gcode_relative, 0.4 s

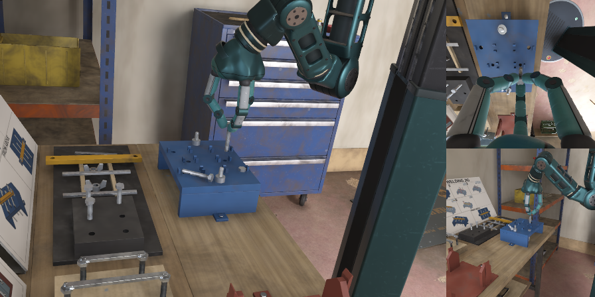R 272 173 143, 0 0 -100, -100 6 0, 7, tips 0 -12 151, 10 6 151, -10 6 151. Base. Camera 213 987 442, 7 -91 -40, -98 -14 13

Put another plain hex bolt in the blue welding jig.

G91 G1 X0.3 Y0.4 Z-14.6 A0.0 B0.0 C0.0 S0.0
